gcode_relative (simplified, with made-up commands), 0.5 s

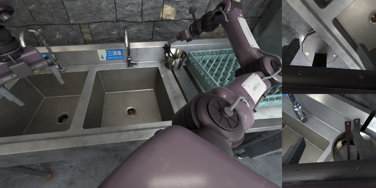R 390 -753 519, 78 -12 -61, -11 -99 6, 92. L 509 -60 551, 0 0 -100, 0 -100 0, 110. Camera 103 -65 811, 42 -52 -74, -78 -63 0

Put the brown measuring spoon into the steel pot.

T1 G91 G1 X-2.0 Y4.1 Z4.7 A0.1 B-0.3 C-0.1 S109.6
T2 G91 G1 X0.4 Y-0.2 Z-0.3
